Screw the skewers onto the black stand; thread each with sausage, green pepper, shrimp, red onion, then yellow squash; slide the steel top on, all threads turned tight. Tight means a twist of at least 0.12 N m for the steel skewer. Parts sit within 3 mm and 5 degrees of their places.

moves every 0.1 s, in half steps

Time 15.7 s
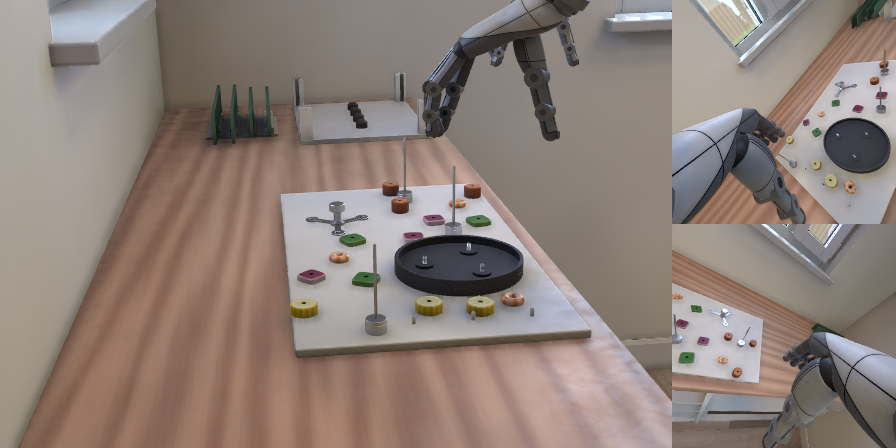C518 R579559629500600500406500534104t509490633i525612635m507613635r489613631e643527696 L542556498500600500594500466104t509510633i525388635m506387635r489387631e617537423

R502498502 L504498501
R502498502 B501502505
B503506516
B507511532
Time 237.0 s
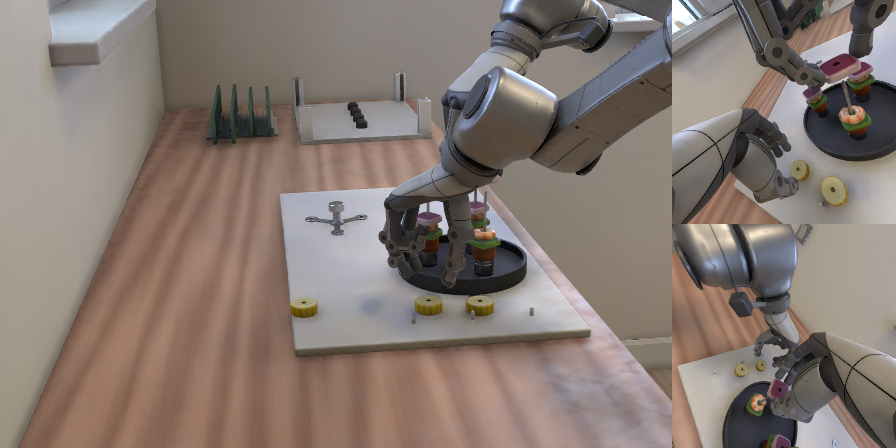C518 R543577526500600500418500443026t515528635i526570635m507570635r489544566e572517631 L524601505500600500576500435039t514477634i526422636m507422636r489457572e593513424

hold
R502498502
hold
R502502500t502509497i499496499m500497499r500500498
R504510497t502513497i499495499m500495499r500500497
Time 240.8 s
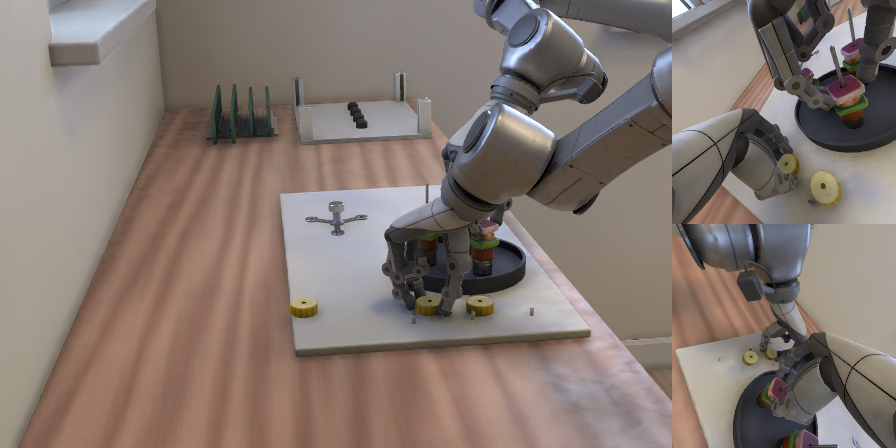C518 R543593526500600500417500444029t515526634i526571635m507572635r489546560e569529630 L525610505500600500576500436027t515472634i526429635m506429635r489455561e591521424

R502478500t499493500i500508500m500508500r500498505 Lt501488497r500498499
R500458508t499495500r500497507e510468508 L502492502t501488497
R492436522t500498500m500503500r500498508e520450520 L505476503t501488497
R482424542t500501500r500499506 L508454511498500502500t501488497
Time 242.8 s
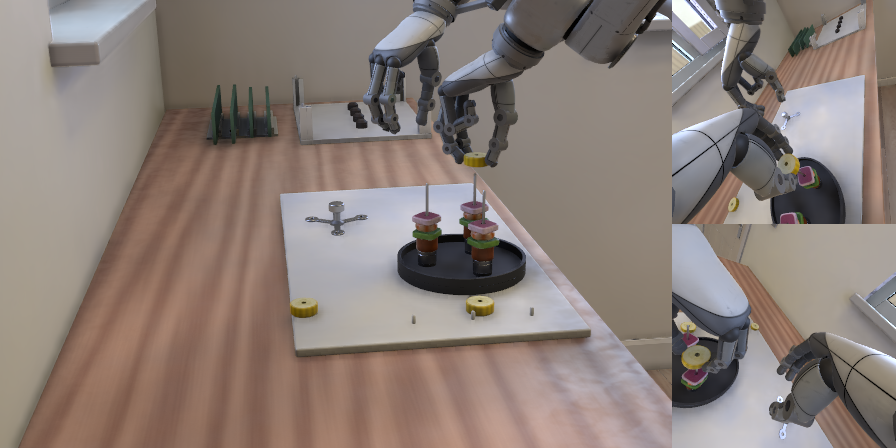C518 R523570571500600500418500443041t514522634i526579635m507579635r489543571e593516660 L544577547499600500576500436027t515472634i526429636m507429635r489453560e589494450

Lt501488497
Lt501488497
R503498495 L503498495t501488497
Lt501488497
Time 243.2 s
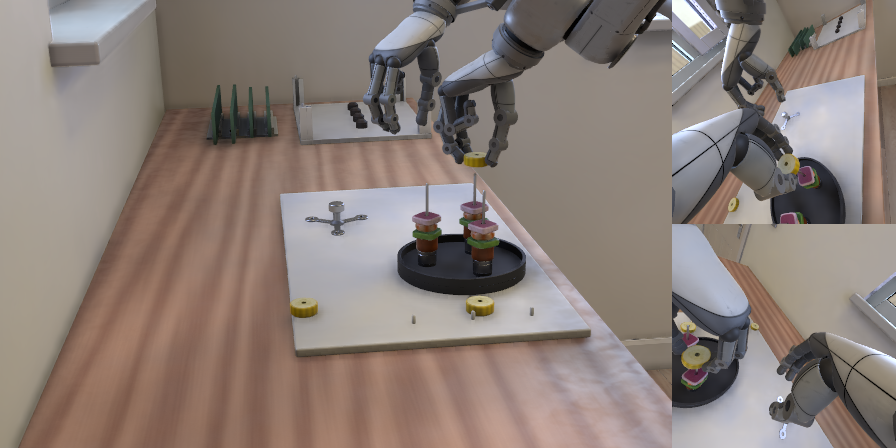C518 R523570571500600500418500443041t514522634i526579635m507579635r489543571e593516660 L544576546499600500576500436027t515472634i526429635m507429635r489453560e589494450

Lt501488497
R502496498 Lt501488497
Lt501488497
L502500498t501486497i499507498m500507498
L500506498t501482495i498509497m499509497
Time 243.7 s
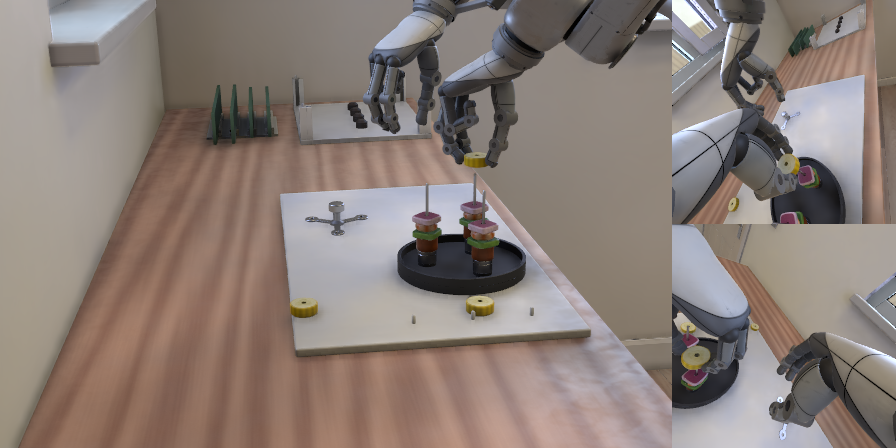C518 R523570571500600500418500443041t514522634i526579635m507579635r489543571e593516660 L544577546499600500576500436027t515472634i526429635m507429635r489453560e589494450

L500514500t502481495i498510497
L500518500502500498500t502481495
L500520500t502481495
L502516498t501481495
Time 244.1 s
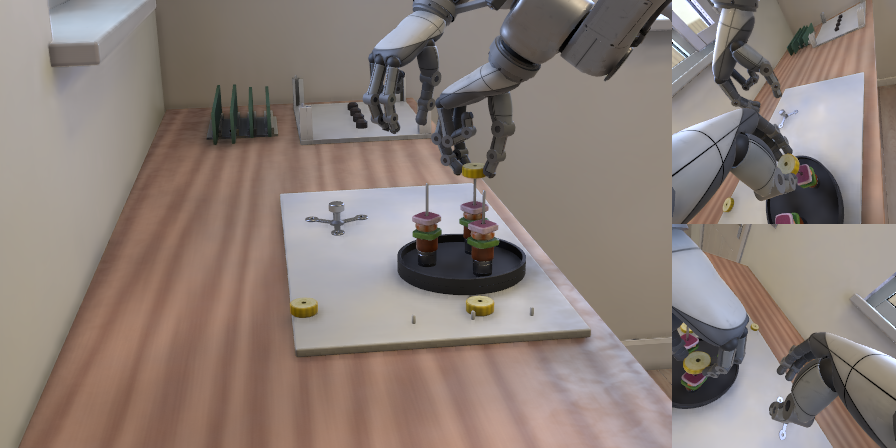C518 R523570570500600500418500443041t514522634i526579635m507579635r489543571e593516660 L543581547501600500576500435026t515472634i525430635m506429635r489453560e587497450

L504514497500500502500t501481495
Lt501481495
Lt501481495
L502502498t501481495
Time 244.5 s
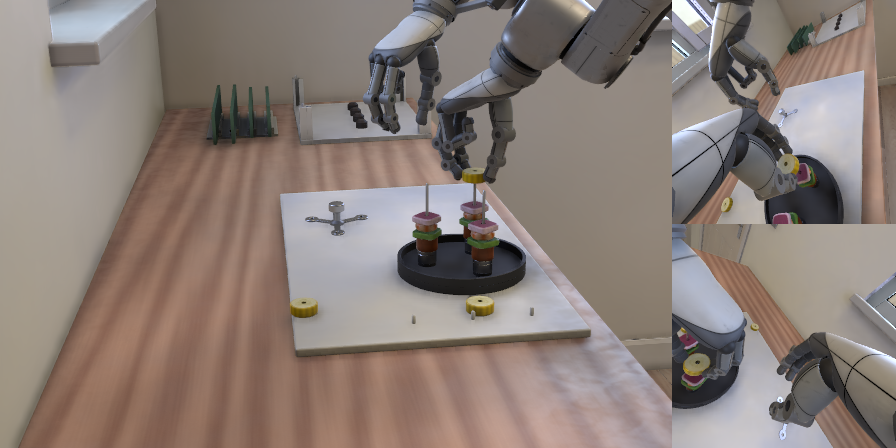C518 R523570571500600500418500443041t514522634i526579635m507579635r489543571e593516660 L543582547500600500576500435026t515472634i525430635m506429635r489453560e586499449

Lt501481495
Lt501481495
L502510498t501481495
L502522498t501481495
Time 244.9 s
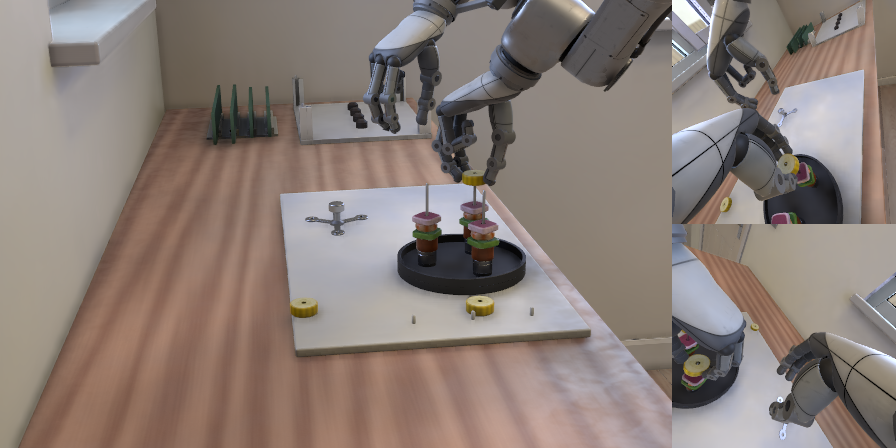C518 R523570571500600500418500443041t514522634i526579635m507579635r489543571e593516660 L543584547500600500576500435026t515472634i525430635m506429635r489453560e586500449

L502534498t501481495
L502540498t501481495e484530503
L502534498t501481495
L502524498t500481495
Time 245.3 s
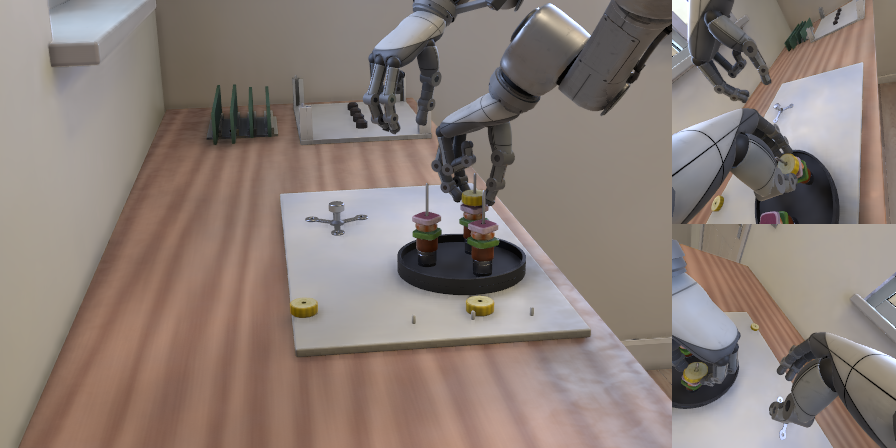C518 R523570571500600500418500443041t514522634i526579635m507579635r489543571e593516660 L543590547500600500576500435026t515472634i525430635m506429635r489453560e583505450

L502514498t500481495
Lt500481495i499509498
Lt500481495
Lt500481495
Rt500501500 Lt500485496i499507498m500506498
Ri499499500 L502504498t500494499i500503499m500502499
L502500498t500501500i500499500m500499500
hold
Lt500501500i500499500m500499500
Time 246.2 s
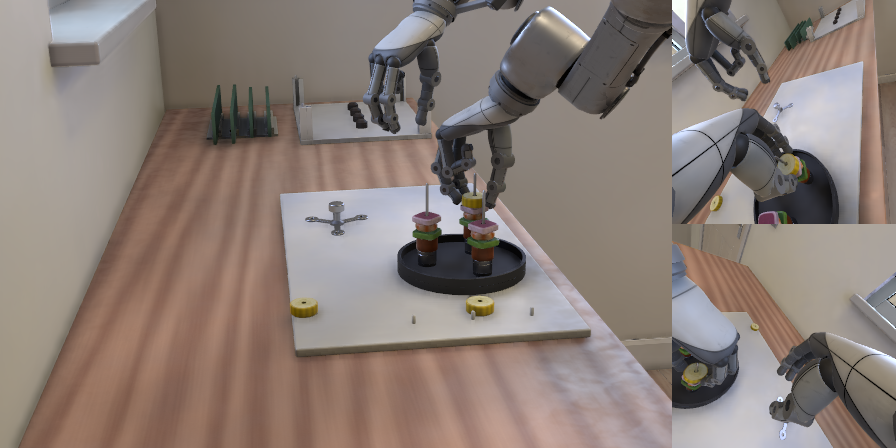C518 R523570571500600500418500443040t514523634i525578635m507579635r489543571e593516660 L543591547500600500576500436029t515474634i526428635m506428635r489453560e583506450

Li500499500m500499500
L504498497t500502500i500497500m500497500
L504484499t499506500i500492500m500492500r500501503
R502500498 L502464498t500502500i500497500m500497500r500502505
R497504486 L501444485t500503500i500497500m500497500r500503507
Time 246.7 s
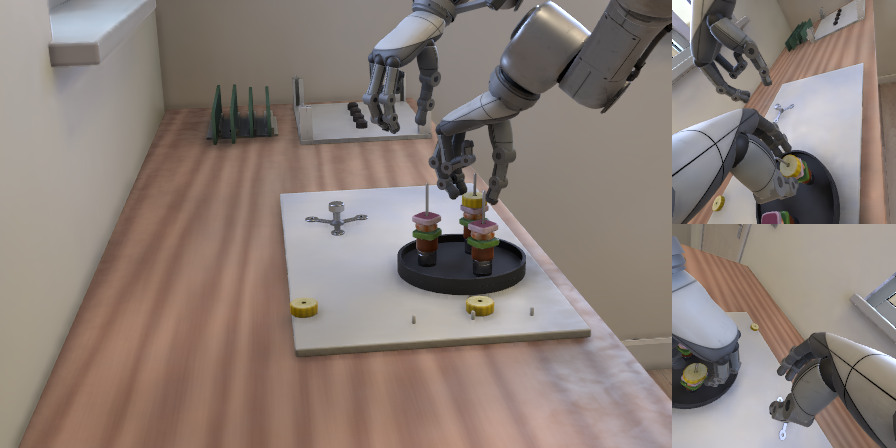C518 R522570570500600500418500443039t514523634i525578635m507579635r489543571e593516660 L543588546500600500576500435039t514478634i526422635m506422635r489454563e584503449

R488512470500496500500 L501436467500498500500t500499500r500502506
R474524444502494500500 L499446445500496500500r500501505e540458465
R462534424502492500500 L495468427500494500500i500499500r500500504e537474454
R453540412500490500500 L492500412500492500500m501499500e530502439
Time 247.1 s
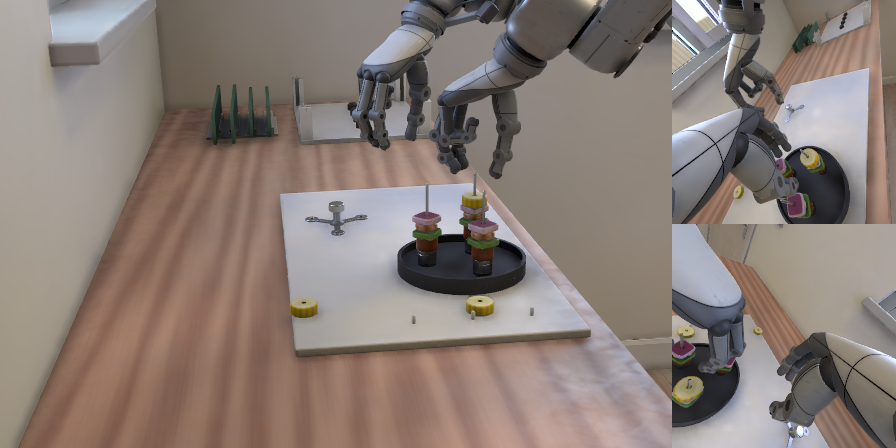C518 R517575561501600500420501440039t514523634i525578635m507579635r489543571e584519652 L543577537500600500578501437039t514477634i526422635m506422635r489456570e592495442

R450542406498488500500 L494530403500492498500e522526430
R450544406500490502500 L495554405500492500500e516546429
R452544406500490502500 L496568409500492500500
R452544406498490502500 L497574417500492500500
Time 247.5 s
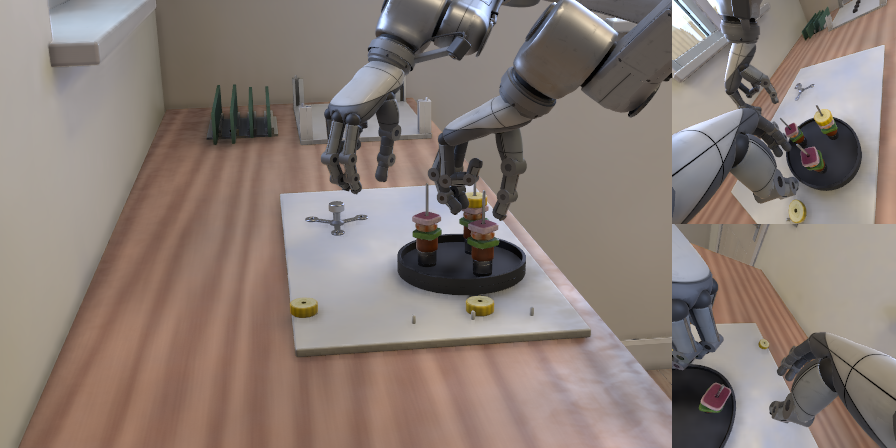C518 R506584541501600501425501434039t514523634i525578635m507579635r489543571e571525634 L541587517500600501582501442039t514477634i526421635m507421635r489456571e597504426

R451542408498488502500e453536399 L499572425498492500500
R451542408498488502500e460534396 L499556443498494500500
R451542408498490502500 L498538462
R453542412498490502500 L500518482
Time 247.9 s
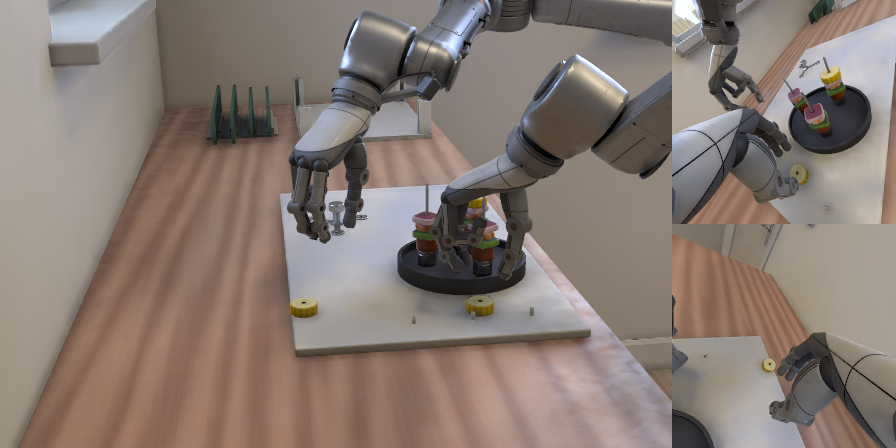C518 R496593521501600500431501428039t514523634i525578635m507579635r489543571e563532613 L540600504500600500584500446039t514477634i526421635m507421635r489456571e599514417

R454538417498490502500
R464530436499492504500 L502498502
R477520456
R490508480500498502500
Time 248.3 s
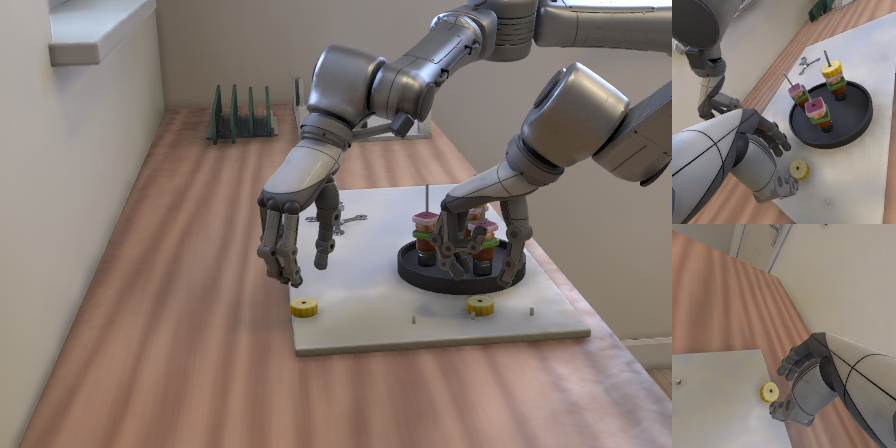C518 R488600507501600500435501424039t514523634i525578635m507579635r489543571e560540594 L540601503500600500584500446039t514477634i526421635m507421635r489456571e599514417

L503498504
hold
hold
hold
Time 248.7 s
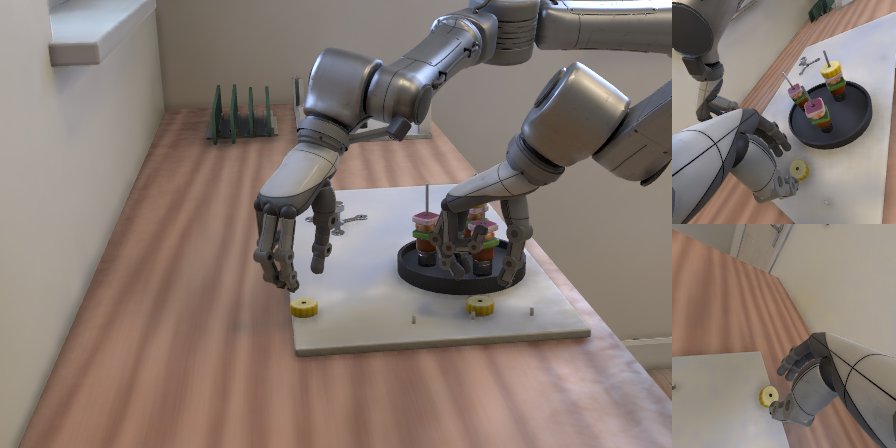C518 R487601506501600501435501424039t514523634i525578635m507579635r489543571e560540593 L540601503500600500584500446039t514477634i526421635m507421635r489456571e599514417

hold
R503498504
R503498505 L501498504
L501498506
hold
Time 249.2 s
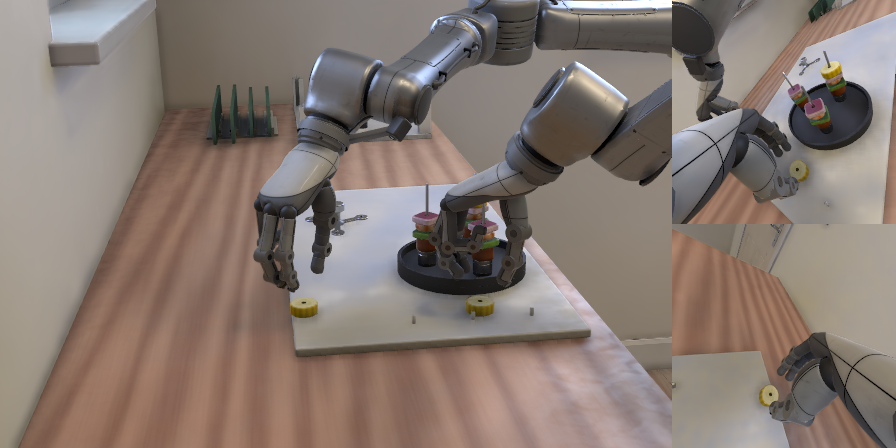C518 R487601506501600501435501424039t514523634i525578635m507579635r489543571e560540593 L540601504500600500584500446039t514477634i526421635m507421635r489456571e599514417

R502498502
hold
R502502502
R503512504
R503524504
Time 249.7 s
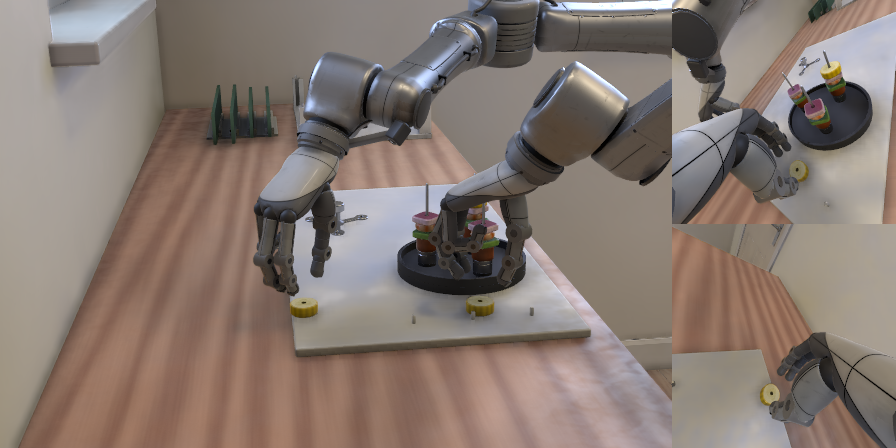C518 R487603507501600501435501424039t514523634i525578635m507579635r489543571e560541593 L540601504500600500584500446039t514477634i526421635m507421635r489456571e599514417

R502536502
R502538502498500502500e498520490
R503532504e499518494
R503516504t500503500i500497500m500497500
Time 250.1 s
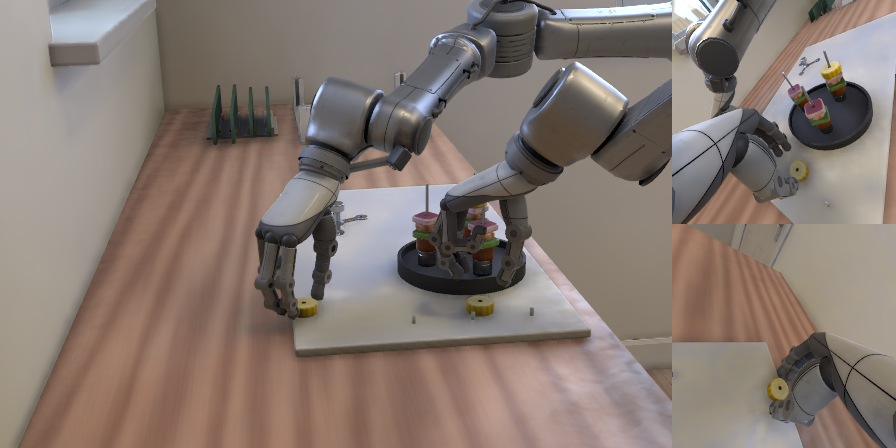C518 R487610507500600500435500424039t514523634i525578635m507579635r489543571e560544593 L540601504500600500584500446039t514477634i526421635m507421635r489456571e599514417

Rt501505500i500495500m500495500
R502500502m500495500
Rt501505500i500495500m500495500
Rt501504500i500495500m500495500
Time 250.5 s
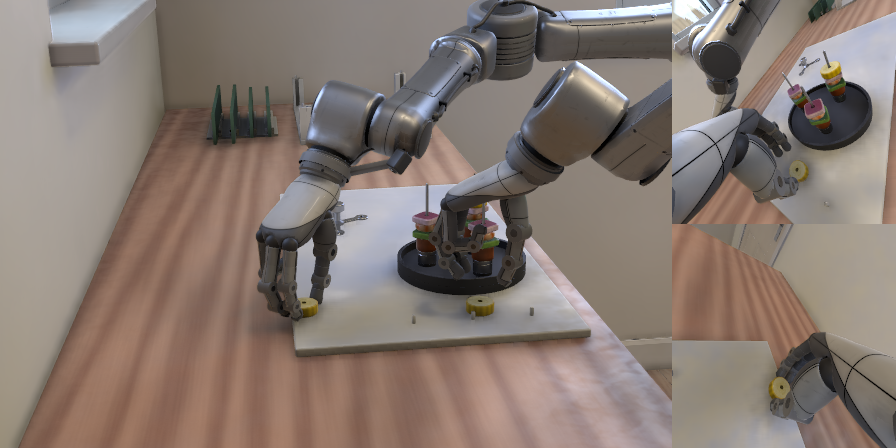C518 R487610507500600500435500424030t515527634i525573636m507573635r489543571e560545593 L540601504500600500584500446039t514477634i526421635m507421635r489456571e599514417

Rt500499500i500495500m500495500
Rt500502499i500499499m500499499
Rt501507498i500498499m500498499r500500499
Rt501514497i500497499m499498498r500500497
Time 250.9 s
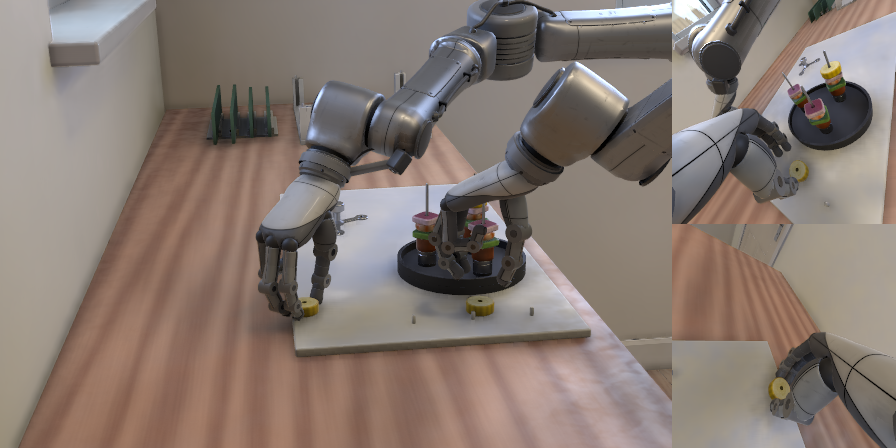C518 R487611506500600500435500424029t515527634i526572635m507572635r489543571e560545593 L540601504500600500584500446039t514477634i526421635m507421635r489456571e599514417

Rt501514497i499495499m499496498
Rt501512498r500500497
R504492501t501511498i499494499m500495499r500500497
R505476503t501511498r500500497
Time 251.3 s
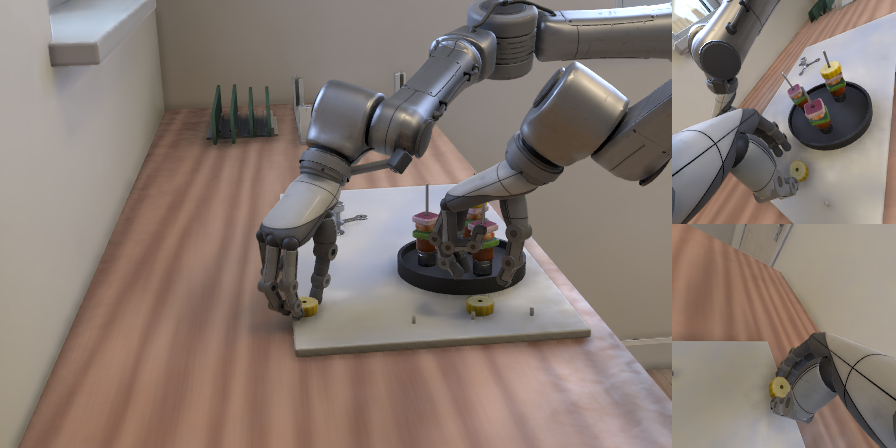C518 R487610506500600500435500424027t515529634i525572636m506572635r489543567e560545593 L540601504500600500584500446039t514477634i526421635m507421635r489456571e599514417

R512452510t501511498r500500497
R527426521t500511497r500501497
R546412534t500511497m500495498r500501497
R558410543t500511497r500501497e512438567
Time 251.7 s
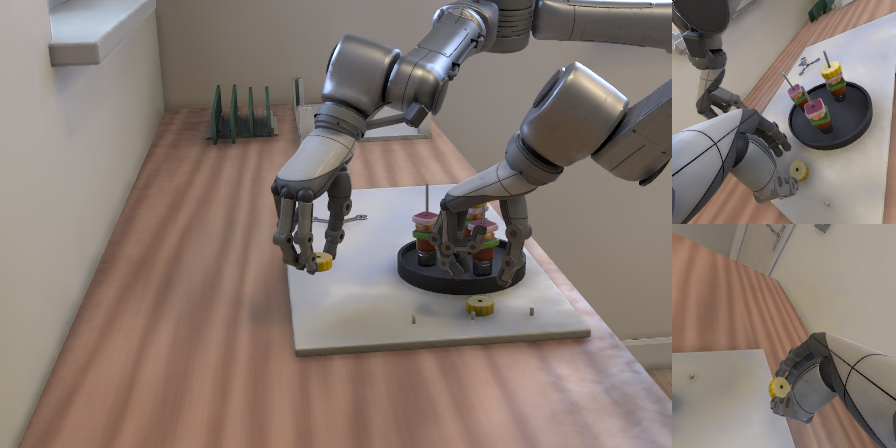C518 R493595511499600500435499424027t515529634i526572636m507572635r489544563e561537601 L540601504500600500584500446039t514477634i526421635m507421635r489456571e599514417

R566418552t500510497r500501497e517438572 L502498502
R570426555t500511497
R577434558t500511497r500501499
R582442561t500511498i499494498r500502499
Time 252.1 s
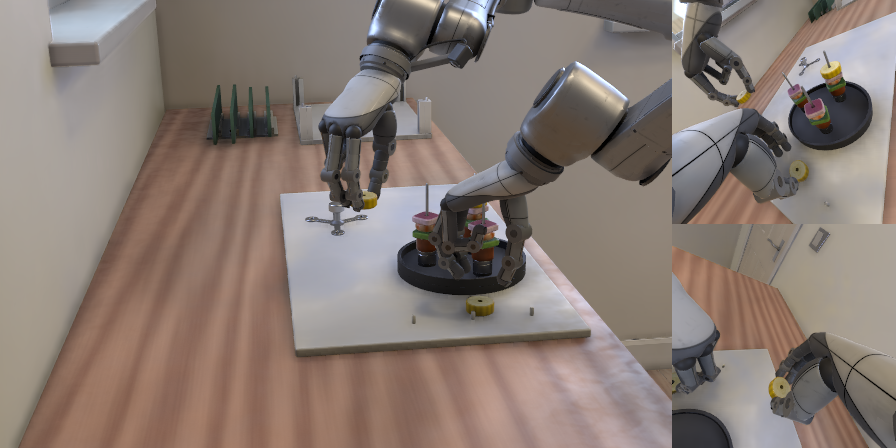C518 R508580522499600500435499424027t515529634i526572636m507572635r489545561e566525619 L540601504500600500584500446039t514477634i526421635m507421635r489456571e599514417

R585456564t500511498
R584474562t500511498e538474576
R575492556t500511498
R556502542t500511498
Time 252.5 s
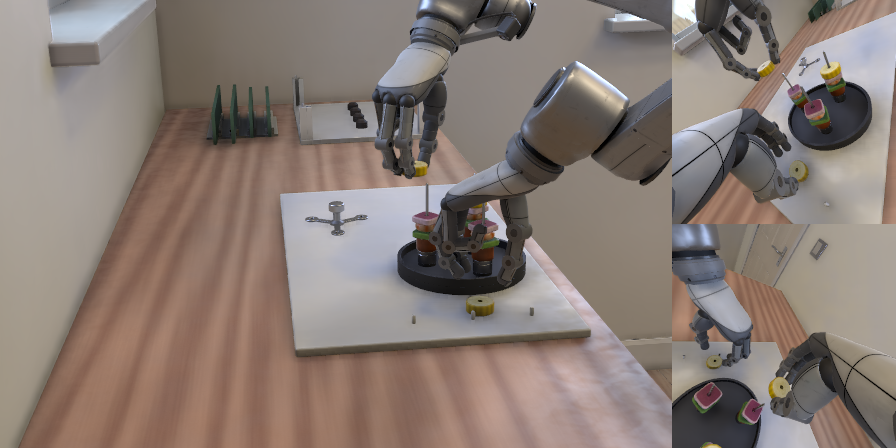C518 R524576535499600500435499424027t515528634i525572635m507572635r489547560e574519636 L540600504500600500584500446039t514477634i526421635m507421635r489456571e599514417

R534506526t500511498
R517504511t500511497
Rt500511497
Rt500511497
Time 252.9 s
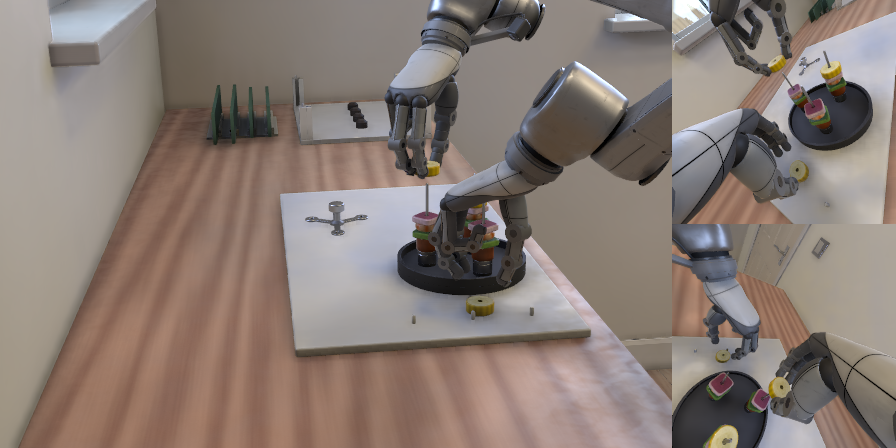C518 R527577537500600500435500424027t515528634i525572635m507572635r489547560e576519640 L540601504500600500584500446039t514477634i526421635m507421635r489456571e599514417

R502498500t500511498
Rt500511498
Rt500513497i499493499
R502506500t501518495i499491498m500493498
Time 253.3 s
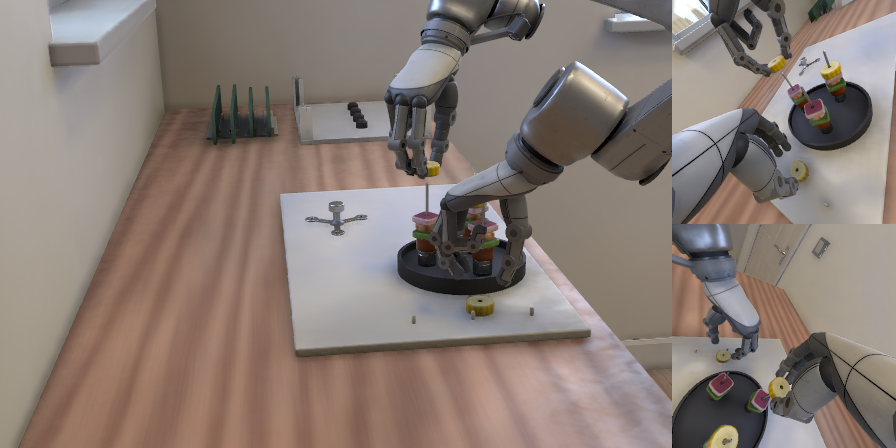C518 R527577537500600500435500424027t515528634i525572635m507572635r489547560e576519639 L540601504500600500584500446039t514477634i526421635m507421635r489456571e599514417

R502516500t501518495
R504520499t501519495i499489497m500491497
R502518500t501519495
R502516502t501519495
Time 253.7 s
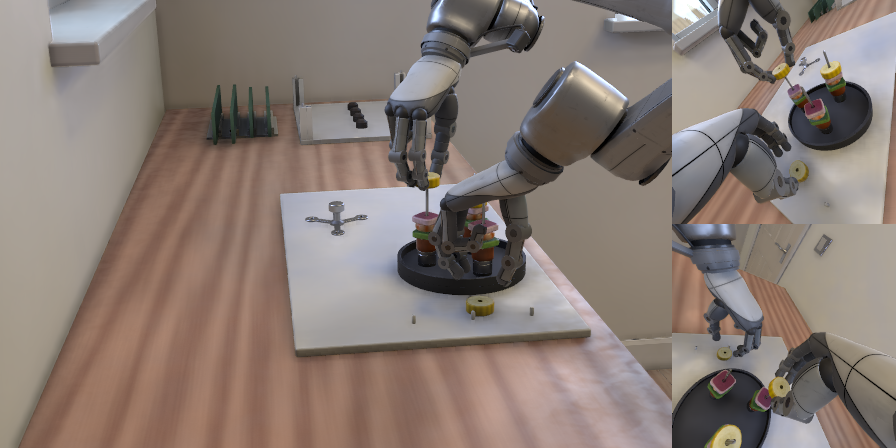C518 R527581537500600500435500424026t515529634i526571636m507571635r489547560e575522639 L540601504500600500584500446039t514477634i526421635m507421635r489456571e599514417

R502514502t501519495
Rt501519495
R502504500t501519495
Rt501519495
